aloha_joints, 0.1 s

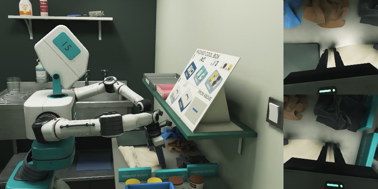R joints 104 31 -109 87 -89 70 -128, 580 -155 16, 26 2 -97, 7 -100 0, 23. L joints 107 11 -113 75 -77 72 -111, 557 47 15, 16 2 -99, 14 -99 0, 23. Torso joints 252. Base. Camera 280 -1344 673, 15 96 -24, 99 -15 1
[1.861, 0.187, -1.976, 1.312, -1.349, 1.263, -1.939, 0.18, 1.819, 0.535, -1.906, 1.512, -1.551, 1.216, -2.232, 0.18, 0.252, 0.000, 0.000, 0.000]

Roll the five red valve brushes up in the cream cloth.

[1.860, 0.189, -1.977, 1.313, -1.350, 1.261, -1.940, 0.15, 1.816, 0.534, -1.906, 1.508, -1.551, 1.214, -2.235, 0.14, 0.251, 0.000, 0.000, 0.000]
